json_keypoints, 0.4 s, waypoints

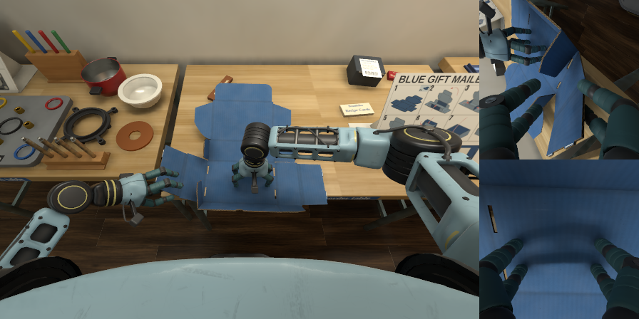R 390 -41 16, 0 0 -100, 0 100 0, 85, tips 19 -51 131, 19 50 131, -19 50 131, -19 -51 131. L 332 189 98, 35 -69 -63, -29 56 -77, 43, tips 18 30 131, 19 -30 131, -19 -30 131, -19 32 131. Base. Head 0 60. Camera 114 1 633, 49 -1 -87, -1 -100 0
{"right": {"points": [389.4, -41.3, 136.1, 389.8, -93.8, 16.0, 389.7, 11.5, 16.1], "thumb": [18.9, -51.0, 131.0], "index": [18.6, 50.5, 131.0], "middle": [-18.6, 49.7, 131.0], "ring": [-18.6, -50.7, 130.9]}, "left": {"points": [289.6, 271.9, 174.4, 322.9, 207.0, 74.0, 341.2, 171.5, 122.9], "thumb": [18.3, 29.5, 130.9], "index": [18.6, -29.8, 131.0], "middle": [-18.6, -30.0, 131.0], "ring": [-18.6, 32.1, 131.5]}, "base": [0.0, 0.0, 0.000], "head": [-0.008, 1.055]}

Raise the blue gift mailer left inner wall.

{"right": {"points": [387.8, -42.8, 123.8, 387.8, -95.1, 3.9, 387.9, 9.1, 3.7], "thumb": [19.0, -50.0, 130.8], "index": [18.6, 49.7, 131.7], "middle": [-18.6, 50.6, 131.2], "ring": [-18.6, -49.7, 131.2]}, "left": {"points": [312.2, 219.6, 221.8, 327.0, 161.6, 113.1, 338.6, 117.4, 156.6], "thumb": [18.3, 30.0, 131.0], "index": [18.6, -30.2, 130.9], "middle": [-18.6, -30.1, 130.9], "ring": [-18.6, 27.6, 130.5]}, "base": [0.1, 0.0, 0.000]}
